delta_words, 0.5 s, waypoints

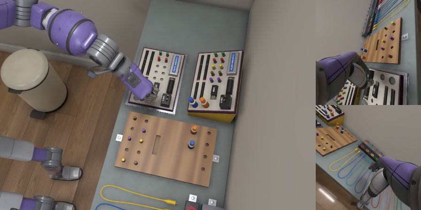R -215 785 -58, -10 99 0, 99 10 -7, 96, tips 15 -12 123, 21 106 124, 4 106 125, -13 107 122. L -41 859 389, 36 90 23, -58 3 81, 8, tips 16 -31 124, 16 -63 125, 6 -44 73, -10 -40 66. Base. Camera 914, -1 93 37, 100 2 0

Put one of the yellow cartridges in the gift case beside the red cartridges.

R right 0 L left 25 down 17 near 132 tipaway 1 tipleft 1 close 1t500501500i500500500m500501501r500500499
